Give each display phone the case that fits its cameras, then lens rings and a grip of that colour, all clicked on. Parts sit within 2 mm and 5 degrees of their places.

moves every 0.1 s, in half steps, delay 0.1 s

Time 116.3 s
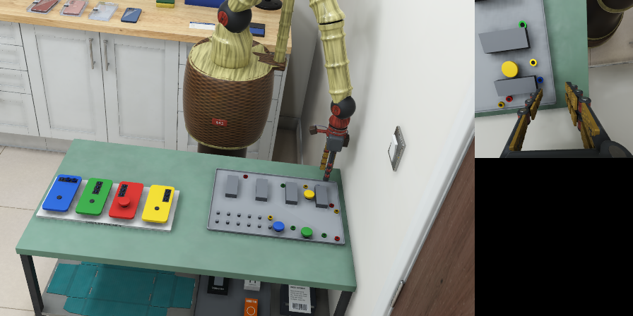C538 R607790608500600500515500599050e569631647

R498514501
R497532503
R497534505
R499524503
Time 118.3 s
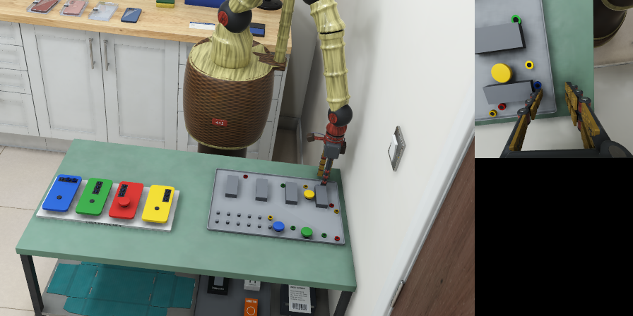C538 R606798608500600500515500599050e571636645

R483494506
hold
hold
hold
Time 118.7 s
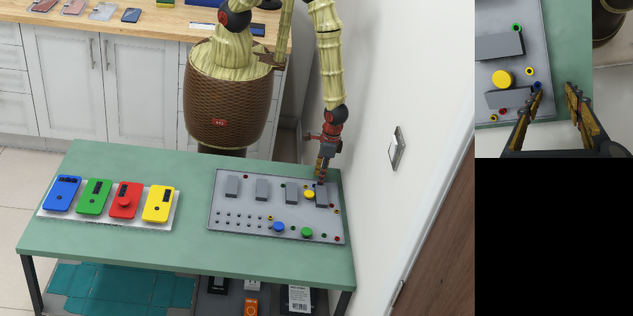C538 R603798609500600500515500599050e570636645

R499490503
R501480502
R501466502
R498460501500496500472
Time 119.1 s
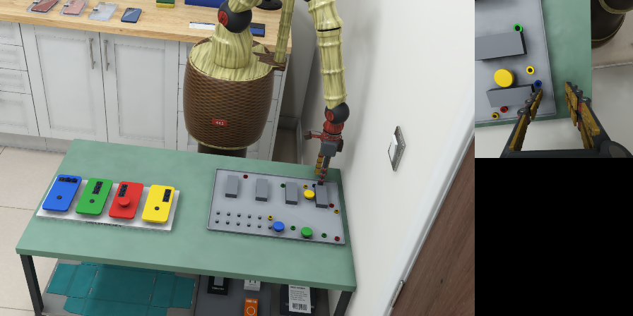C538 R604796609500600500515500599050e570634645

R496464499500484500500
R495474497500472500500
R492486496500464500500
R494494494500460500500
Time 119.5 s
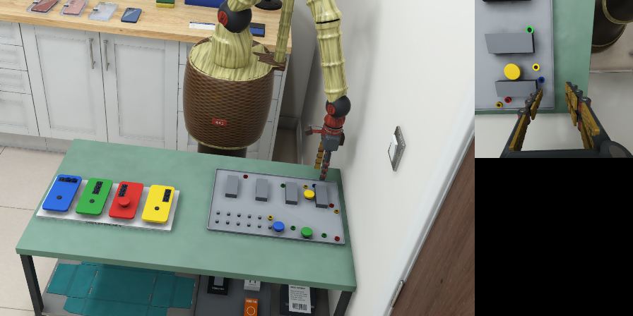C538 R603790608500600500501500600049e567630647

R494496496500458500500
R494496496500458500500
R494496496498460501500
R492498496498460501500
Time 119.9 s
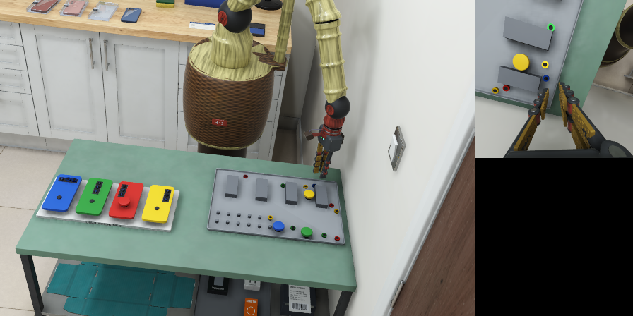C538 R602790607500600500471500596022e566630647

R492498496500460500500
R492496496500460500500
R494496496500460500500
R494496496500458500500
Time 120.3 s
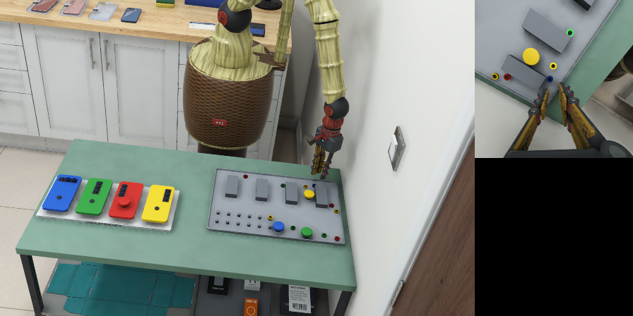C538 R601790605500600500445500583022e566630646

R494496496500458500500
R494496496500460500500
R492496496498460501500
R492496496498460501500
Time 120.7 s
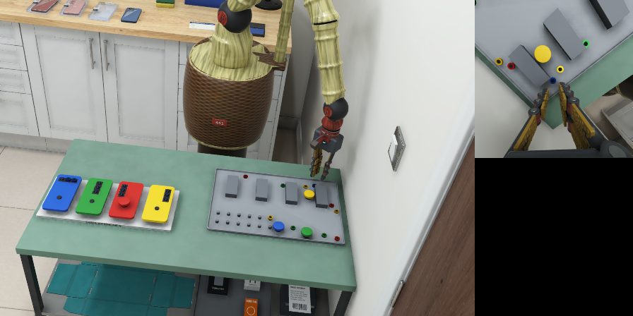C538 R600790604500600500420500560022e565630645

R494496496500460500500
R494496496500458500500
R494496494500458500500
R492496496500460500500
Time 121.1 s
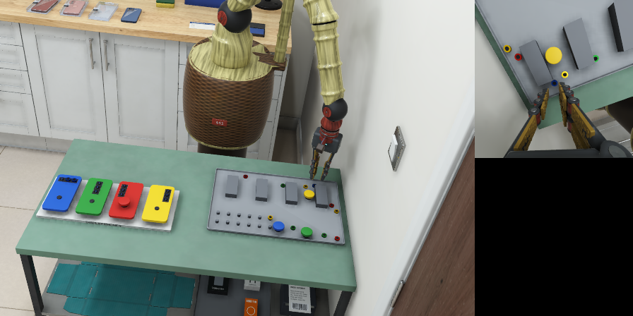C538 R599790603500600500407500537022e565630644

R492496496500460500500
R492498496500460500500
R494500496499466498500
R497502497499472498500
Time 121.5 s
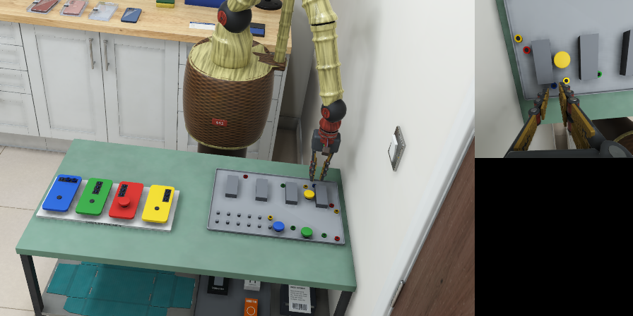C538 R598790601500600500400500509022e564630644

R497500499500484500500
R498498501
hold
hold
R497516503498488501500
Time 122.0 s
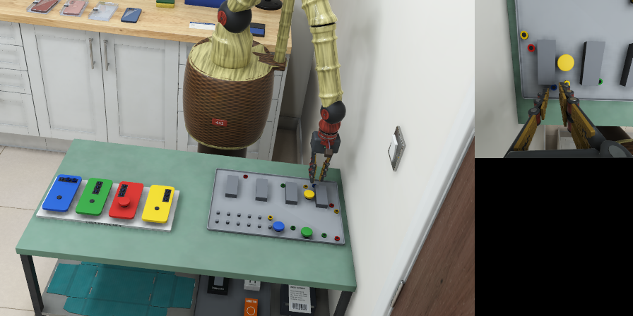C538 R598791601500600500400500500022e564631643

R497534503498478501500
R497538503500482500500
R500526500
R499512503
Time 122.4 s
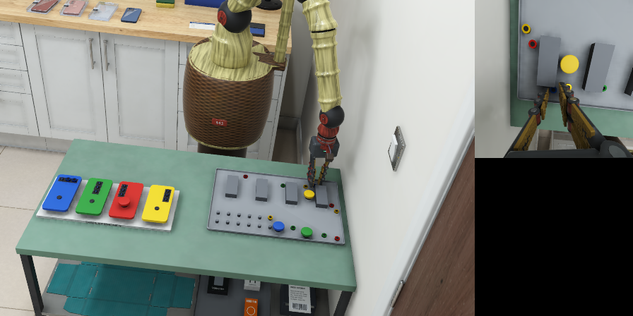C538 R598797601500600500401500489022e566635641

hold
R497498503
R499498503
hold
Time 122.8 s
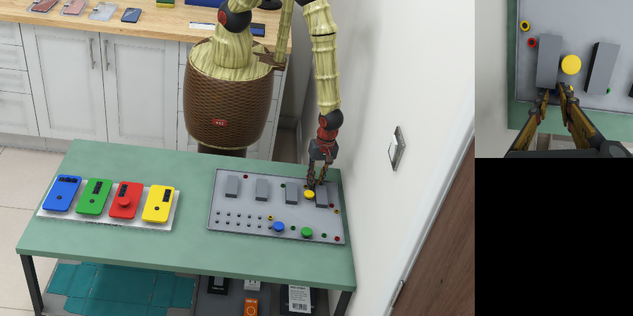C538 R598799601500600500401500489022e566637640

R501498502500500500490
R498498501500500500478
hold
hold
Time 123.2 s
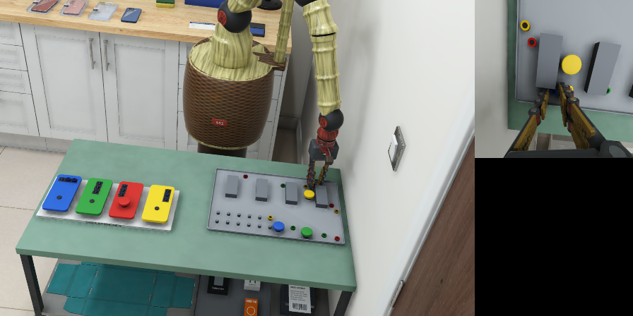C538 R598799601500600500401500489022e566637640

hold
hold
hold
hold
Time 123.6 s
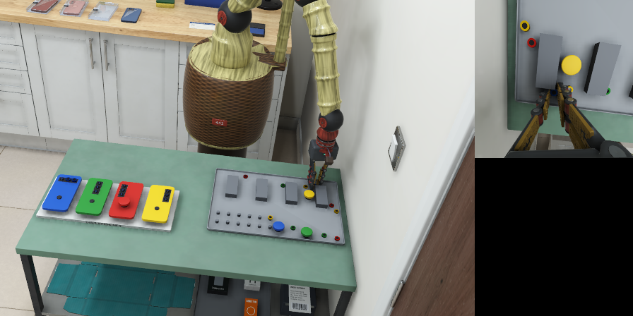C538 R598799601500600500401500489015e566637640

hold
hold
hold
hold
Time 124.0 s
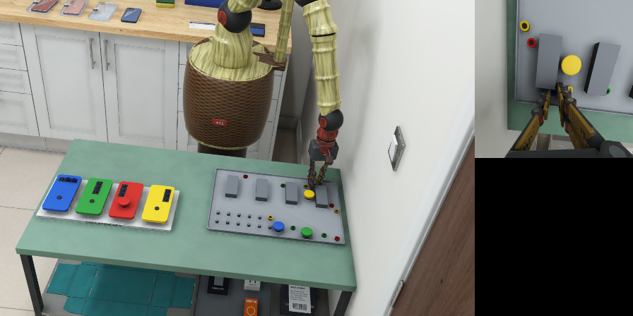C538 R598799601500600500401500489015e566637640

R499480503
R497460503
R483432499499504498500
R460418498500508500500
R429430494500514500500
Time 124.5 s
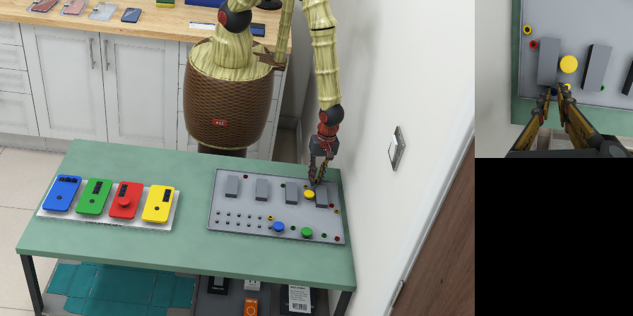C538 R597792601500600500401500490015e563631643

R402458490501520502500
R387484488501522502500
R384494487501524502500
R383498489501524502500
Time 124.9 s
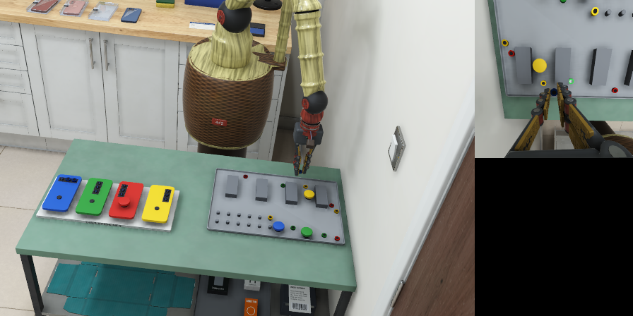C538 R579782599501600500400501502015e551622644

R383498489501522502500
R382498487498522501500
R382498487499524503500
R382498487499524503500
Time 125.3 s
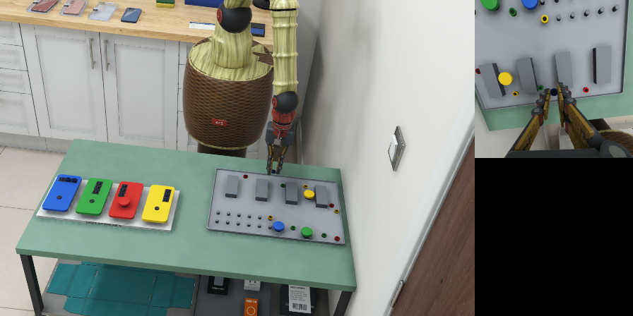C538 R555782596501600500402501519015e537619641

R383498489501524502500
R383498489501522502500
R382498487501522502500
R382498487499524503500
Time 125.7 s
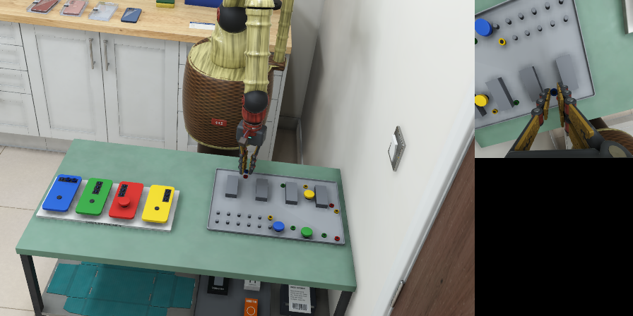C538 R531782593501600500406501535015e523618639

R382498487499524503500
R382496487499522503500
R382496487501522502500
R382498486501524502500
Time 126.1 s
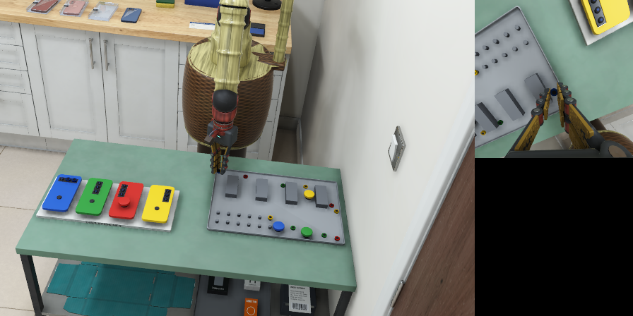C538 R507782591501600500413501550015e509619638

R381500488501524502500
R381498488499524503500
R382498487499524503500
R382498487499524503500
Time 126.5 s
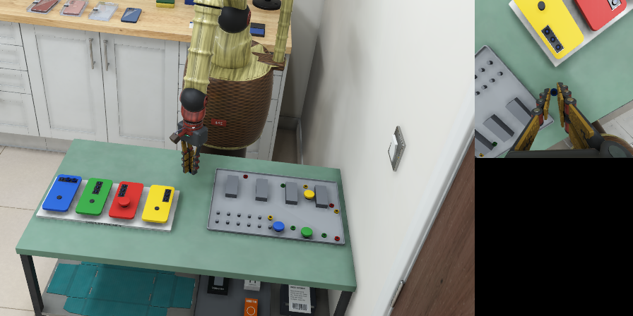C538 R483782588501600500423501564015e495621637

R382498487501522502500
R382498487501522502500
R382498487501524502500
R382498487499524503500
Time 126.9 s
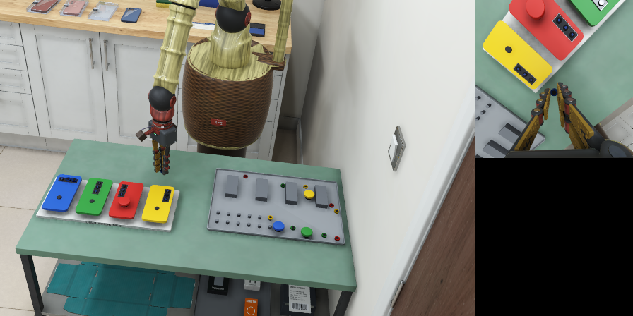C538 R459782585501600500434501575015e481624637

R385498489499522503500
R385498489501522502500
R386496486501524502500
R387496488501524502500
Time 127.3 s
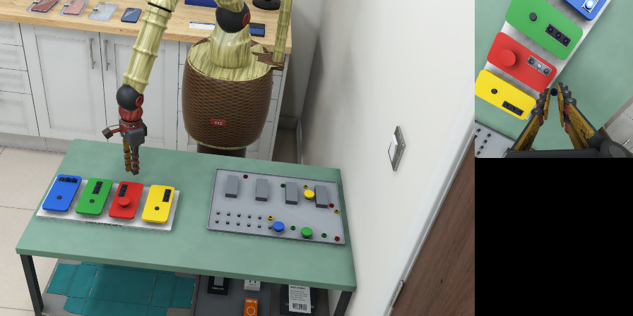C538 R435782583501600500448501585015e468630637

R387496488499522503500
R387496488499522503500
R389498489499524503500
R389498488499524503500
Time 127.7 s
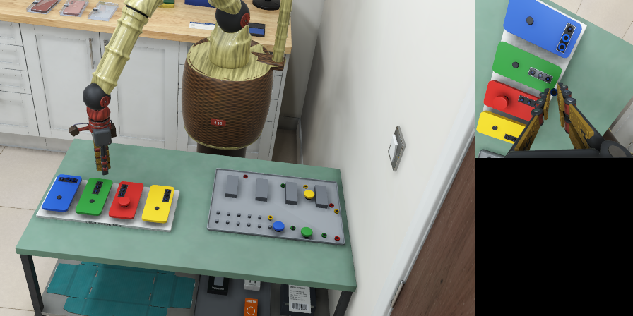C538 R411782580501600500463500593015e456637637

R389500489499522503500
R396506489501520502500
R409514492501518502500
R437518493499514503500
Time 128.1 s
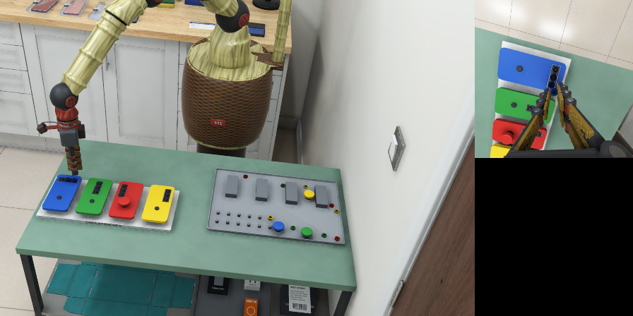C538 R385784577502600500480500598015e442652637

R468516498499508503500
R491508499
hold
hold
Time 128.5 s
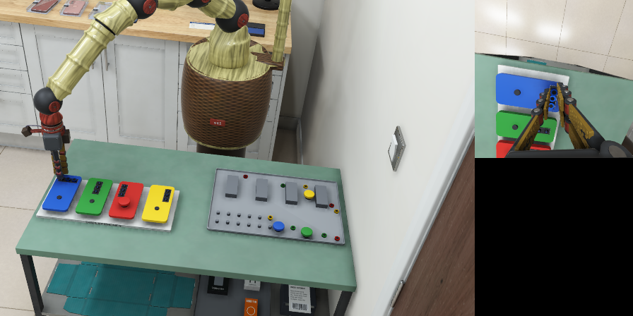C538 R378787576501600500485500599015e439656637

R503496503
hold
hold
R504496501
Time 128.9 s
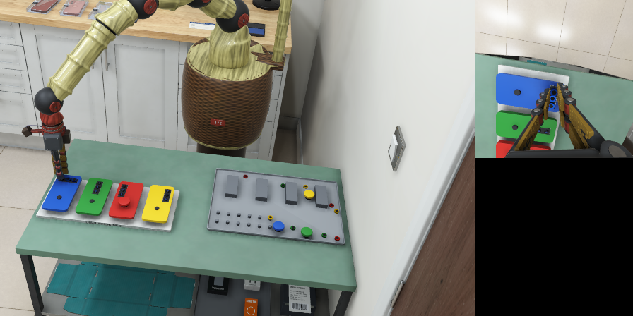C538 R378787576501600500485500599015e439656637

R507496502
hold
hold
hold
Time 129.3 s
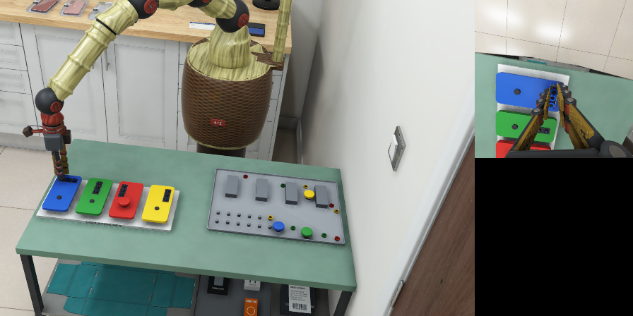C538 R379787576500600500485500599015e440656637

R500502500
R500510500501498502500
R503514501
R504514501498498501500
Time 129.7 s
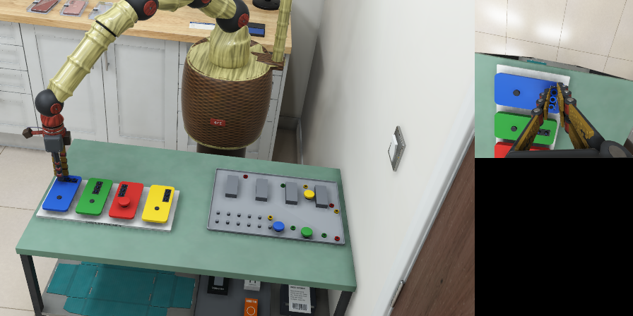C538 R378789576500600500484500599015e439657636

R503510503
R503508503
R503510503
R506514504
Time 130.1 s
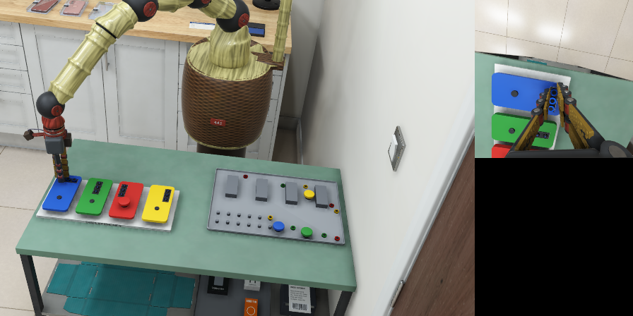C538 R379791576500600499484501599015e439658636

R506516504
hold
hold
R503508503
R503504501502500499510
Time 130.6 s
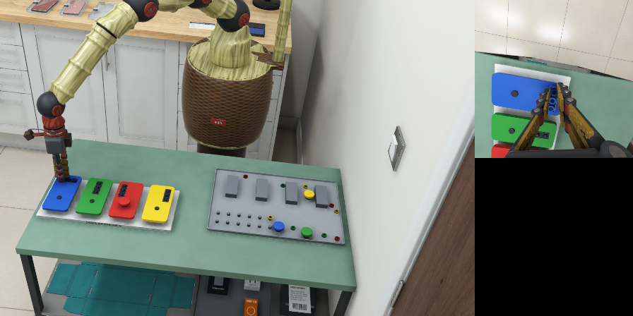C538 R379791576500600499484501599015e439659636

R503502501502500499507
hold
hold
hold
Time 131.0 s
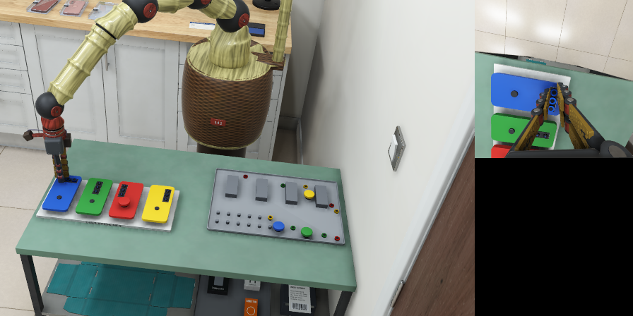C538 R379791576500600501484499599017e439659636

hold
R502498506
R504484505
R511466503498500501529
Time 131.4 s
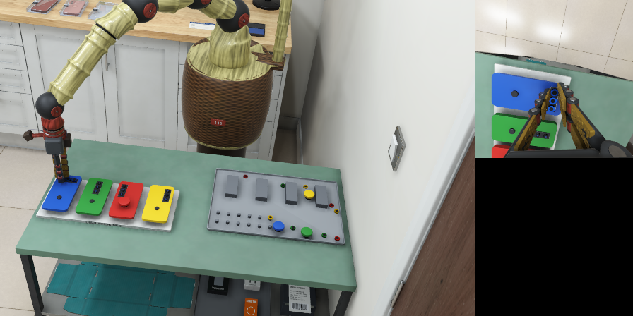C538 R379791576500600501484500599021e439659636

R544454494498502501500
R584454488500506500500
R610470483500508500500
R618486481500508500500
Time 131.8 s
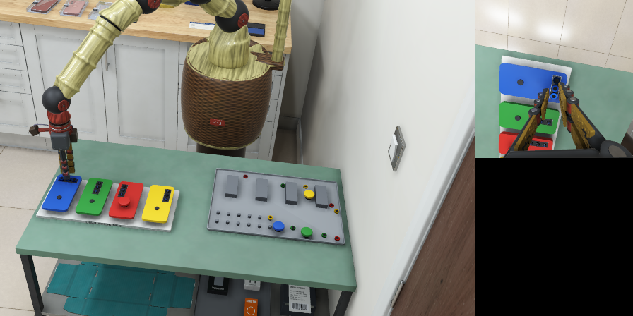C538 R387784575500600500486500599022e444650636

R620496480500508500500
R617496479500508500500
R618496481501508497500
R618496483501508497500
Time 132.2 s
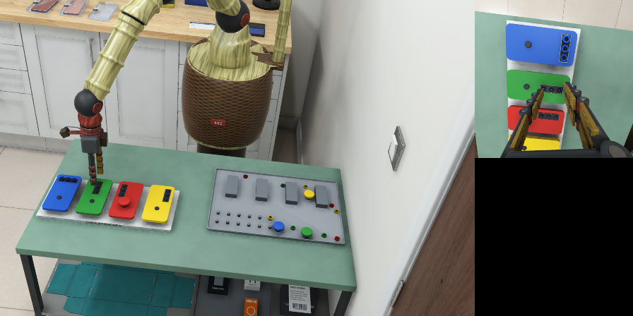C538 R411783570499600500492500600050e457641633

R620496482499508498500
R620496480499508498500
R620498480499508498500
R618498481500506500500
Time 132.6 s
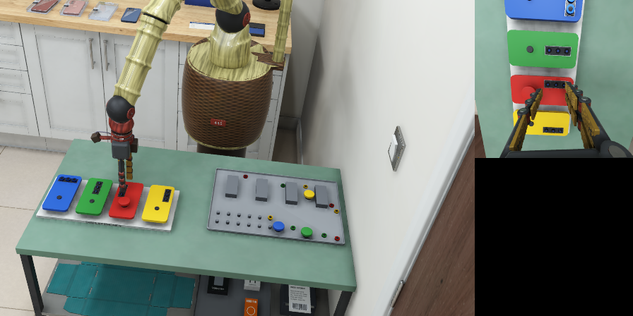C538 R439783565500600500498500600050e473635629

R618496483500508500500
R618496481499508498500
R617496479499508498500
R618498483499508498500
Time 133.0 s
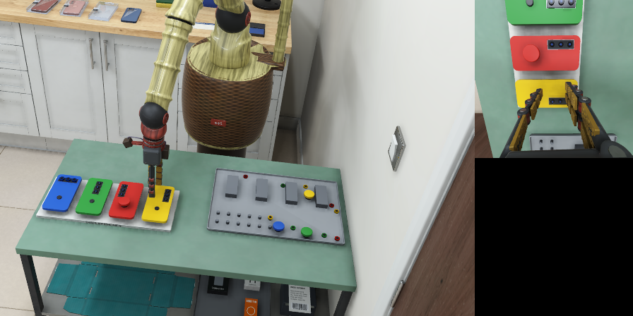C538 R463783561499600500504500600050e487633626

R618496481499508498500
R618496481499508498500
R618496481499506498500
R616498482499506498500
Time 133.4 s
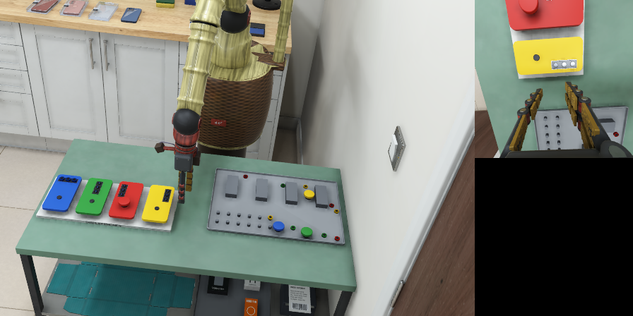C538 R485783557499600500509500600050e497632624

R616496482499508498500
R616496482499508498500
R615496480499508498500
R616496482499508498500
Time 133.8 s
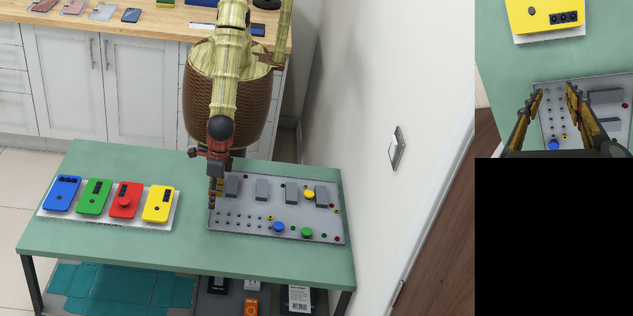C538 R513783552499600500515500599050e515633621

R616498482499508498500
R615496480499508498500
R614500482499508498500
R612504483499508498500
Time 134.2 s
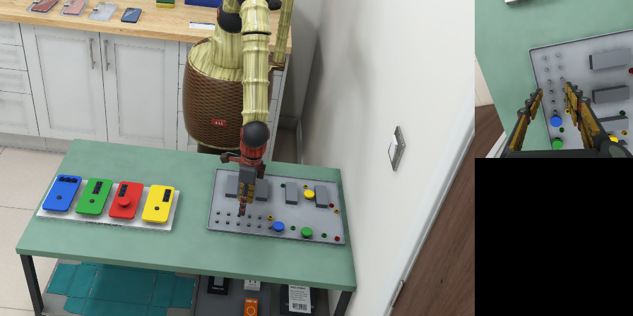C538 R537783548499600500521500598050e528637619

R606512483499508498500
R596518484499506496500
R564524490
R530524497499502498500
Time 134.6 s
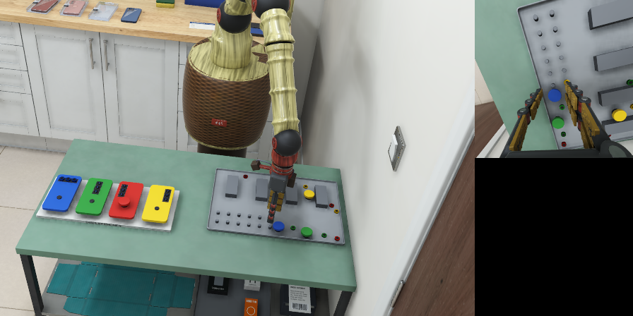C538 R557786544499600500526500597050e537642617

R506514500
hold
hold
hold
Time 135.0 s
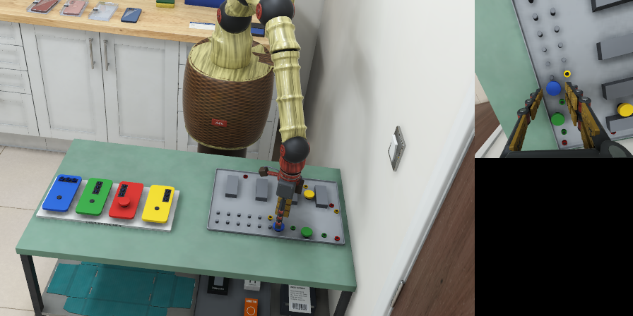C538 R561790543500600500527500596050e540646616

hold
hold
R496496501
R494496502
hold
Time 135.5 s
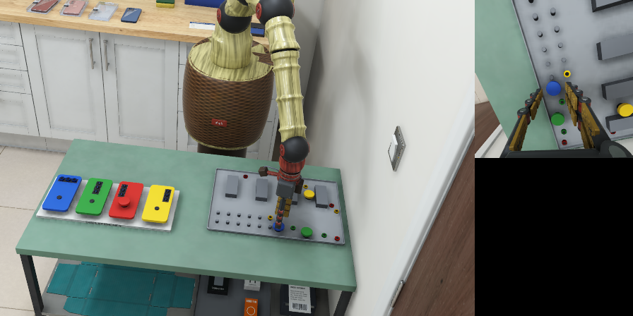C538 R561790543500600500527500596050e539646616

hold
hold
R501512502
R501526502
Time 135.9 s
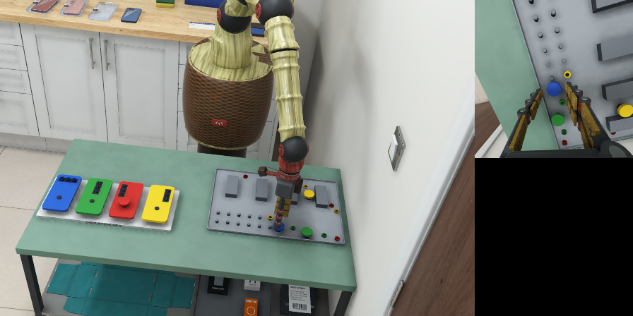C538 R561790543500600500527500596050e539646616

R499528503
R500516500500500500477
R499508503
hold
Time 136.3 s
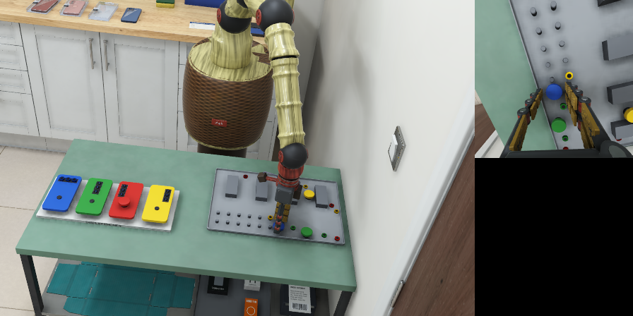C538 R561795543500600501527499596050e540650614

R499498503497500499500
hold
hold
hold
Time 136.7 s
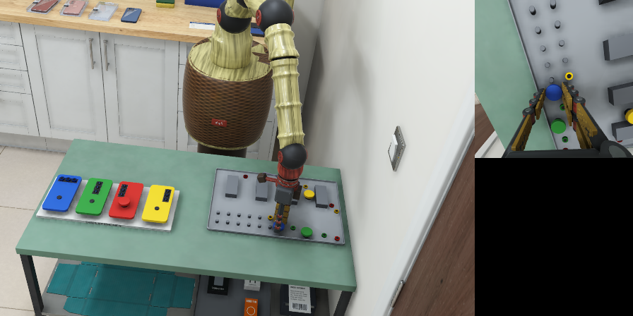C538 R561796543500600500527500596037e540650614

hold
hold
R499480503
R497460503
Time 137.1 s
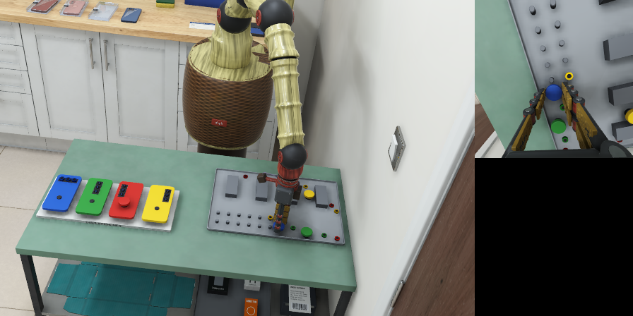C538 R561796544500600500527500596036e540650614

R484430503500502500500
R468412504500506500500
R436418504500510500500
R410440508502514499500
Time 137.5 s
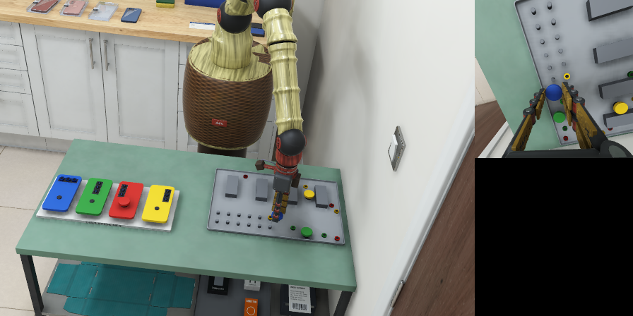C538 R557782544500600499529501596036e537641618

R391470508502518499500
R387488507501518502500
R385498508501518502500
R387496509501518502500
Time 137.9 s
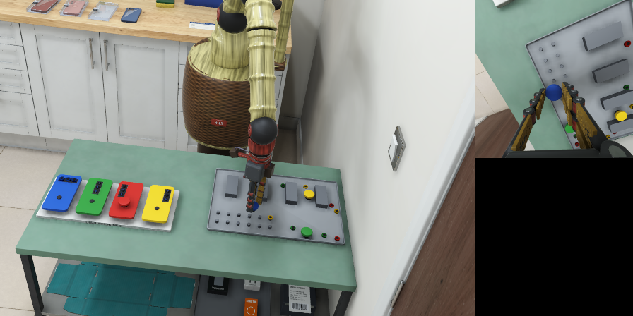C538 R535777545500600500541500591036e525634620

R385496510501518502500
R385496510501518502500
R385496508500520500500
R385496508500520500500
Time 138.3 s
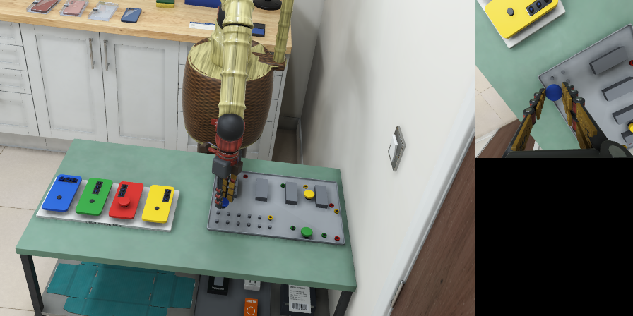C538 R511776546501600500553500585036e513632621

R385496508499518503500
R385496508499518503500
R385496508501520502500
R385496508501520502500
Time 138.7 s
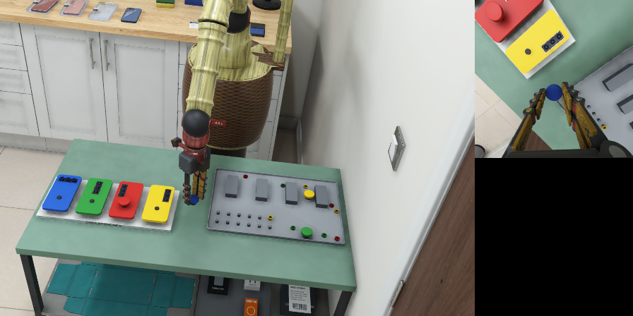C538 R484776548501600500565500576036e497633622

R385496508501518502500
R388498511500518500500
R387498509498518501500
R387496509499518503500
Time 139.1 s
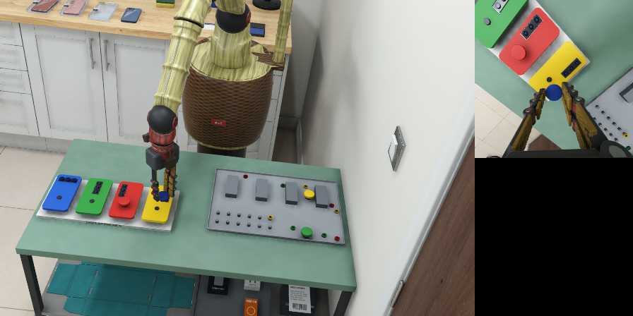C538 R463776549501600500574499567036e487634623

R385496510501520502500
R387496509501520502500
R387498507501518502500
R387496507499518503500
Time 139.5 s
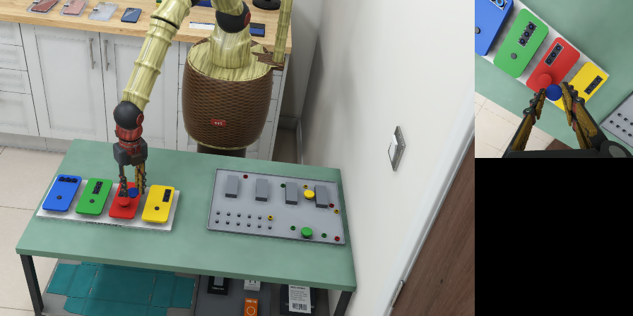C538 R439776551501600500583499556036e475638624

R389496508498520501500
R389496508498520501500
R389496508501518502500
R389498508501518502500
